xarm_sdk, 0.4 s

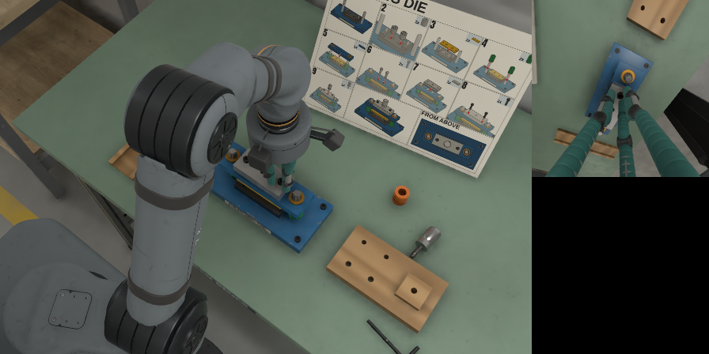R 470 -82 128, 1 0 -100, -38 -93 0, 20. Camera 111 -365 970, 36 32 -88, 61 -79 -4
arm.set_servo_cartesian([470.2, -81.6, 127.6, 180.0, -0.4, -22.1])
arm.set_gripper_position(130)

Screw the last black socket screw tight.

arm.set_servo_cartesian([469.8, -81.4, 127.6, 180.2, -0.1, -75.5])
arm.set_gripper_position(0)
